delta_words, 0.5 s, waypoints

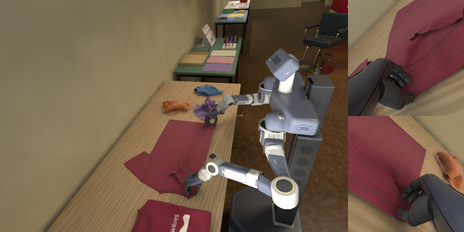R 196 963 1354, -1 100 -1, -95 0 30, 21, tips 15 28 124, 21 65 125, 4 65 125, -13 65 122, -27 67 110. L 21 963 780, 0 100 1, 95 0 -30, 21, tips 15 -28 125, 21 -64 126, 4 -64 125, -13 -65 122, -27 -68 109. Base. Camera 1801, -5 54 84, 100 9 0

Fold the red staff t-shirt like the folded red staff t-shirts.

R left 4 up 31 away 2 tipaway 0 open 28t500487500i500513501m500513500r500512500l500512500 L left 5 up 33 away 5 cw 1 open 25t500512500i500487500m500487500r501487500l500488500 B500500500
